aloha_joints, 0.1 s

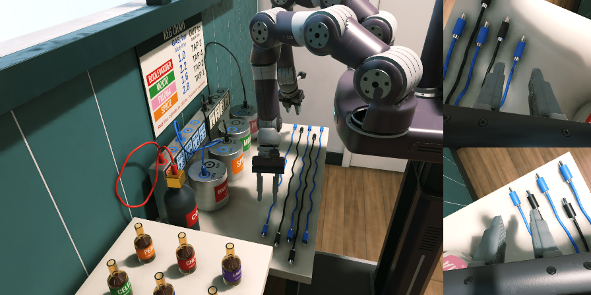R joints 14 51 25 113 -108 32 24, 308 -366 123, -10 -49 -87, -96 28 -5, 34. L joints -27 61 21 105 -64 29 13, 312 167 89, -9 53 -84, 98 17 1, 34. Torso joints 824. Base. Camera 170 891 740, 30 -79 -54, -95 -31 -7
[-0.478, 1.072, 0.362, 1.829, -1.113, 0.501, 0.225, 0.36, 0.245, 0.897, 0.436, 1.973, -1.892, 0.556, 0.422, 0.36, 0.824, 0.000, 0.000, 0.000]

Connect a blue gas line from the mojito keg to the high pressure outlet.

[-0.575, 1.178, 0.389, 1.740, -1.179, 0.630, 0.258, 0.36, 0.170, 1.114, 0.493, 1.808, -1.932, 0.772, 0.406, 0.36, 0.825, 0.000, 0.000, 0.000]
